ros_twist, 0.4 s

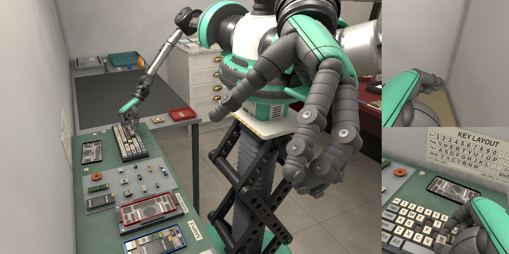R 369 -342 62, 0 43 -90, 100 -1 -1, 4, tips 15 33 124, 16 59 126, 7 44 68, -10 41 60, -21 40 54. L 376 497 500, 73 6 -68, 4 -100 -5, 96, tips 15 12 123, 21 -106 124, 4 -106 125, -13 -107 122, -28 -104 102. Base. Camera 504 666 626, -33 -81 -49, -92 38 -2

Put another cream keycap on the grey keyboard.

right_twist: {linear: {x: 0.000, y: 0.007, z: -0.039}, angular: {x: -0.03, y: -0.03, z: -0.07}}
right_gripper: {position: 0.000}
right_thumb: {thumb_x: 0.000, thumb_y: 0.000, thumb_z: 0.000}
right_index: {index_x: 0.000, index_y: 0.000, index_z: 0.000}
right_middle: {middle_x: 0.000, middle_y: 0.000, middle_z: 0.000}
right_ring: {ring_x: 0.000, ring_y: 0.000, ring_z: 0.000}
right_little: {little_x: 0.000, little_y: 0.000, little_z: 0.000}
left_twist: {linear: {x: 0.000, y: 0.000, z: 0.000}, angular: {x: 0.00, y: 0.00, z: 0.00}}
left_gripper: {position: 0.096}
left_thumb: {thumb_x: 0.000, thumb_y: 0.000, thumb_z: 0.000}
left_index: {index_x: 0.000, index_y: 0.000, index_z: 0.000}
left_middle: {middle_x: 0.000, middle_y: 0.000, middle_z: 0.000}
left_ring: {ring_x: 0.000, ring_y: 0.000, ring_z: 0.000}
left_little: {little_x: 0.000, little_y: 0.000, little_z: 0.000}
cmd_vel: {linear: {x: 0.000, y: 0.000}, angular: {z: 0.000}}
